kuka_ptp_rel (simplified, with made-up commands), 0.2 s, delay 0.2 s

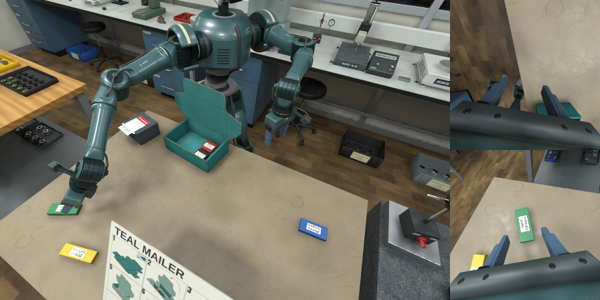R joints 86 71 -113 44 -112 76 104, 334 -787 72, -34 -54 -77, -85 52 0, 66. L joints 95 -8 -94 51 -83 90 64, 524 -79 162, 0 2 -100, 9 -100 -2, 70. Torso joints 431. Base. Camera 902 -567 719, -56 38 -74, 54 84 3

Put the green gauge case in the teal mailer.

R: PTP_REL {A1 -7.45, A2 -4.07, A3 1.27, A4 -10.76, A5 5.69, A6 -5.54, A7 -4.80}
L: PTP_REL {A1 0.03, A2 0.31, A3 0.03, A4 0.47, A5 0.01, A6 -0.07, A7 0.17}
